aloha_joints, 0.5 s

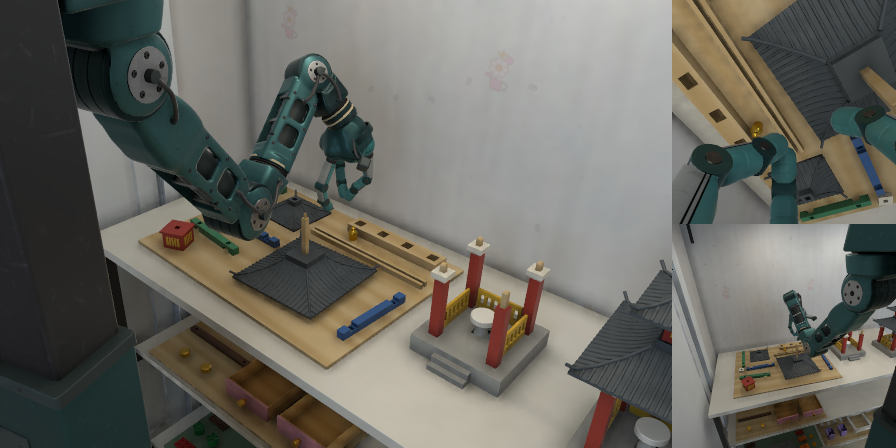R joints 4 31 102 -37 -110 -124, 544 -87 172, 13 6 -99, -22 98 3, 23, tips 0 -6 152, 40 23 153, -6 3 153. Torso joints 645. Base. Camera -465 -523 732, 79 36 -50, 42 -91 2
[0.075, 0.549, 1.788, -0.642, -1.913, -2.170, 0.16, 0.000, -0.006, 0.152, 0.040, 0.023, 0.153, -0.006, 0.003, 0.153, 0.645, 0.000, 0.000, 0.000]

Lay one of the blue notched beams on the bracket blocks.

[-0.166, 0.597, 1.576, -0.657, -1.956, -1.903, 0.17, 0.000, 0.005, 0.146, 0.041, 0.023, 0.152, 0.009, -0.005, 0.143, 0.645, 0.000, 0.000, 0.000]
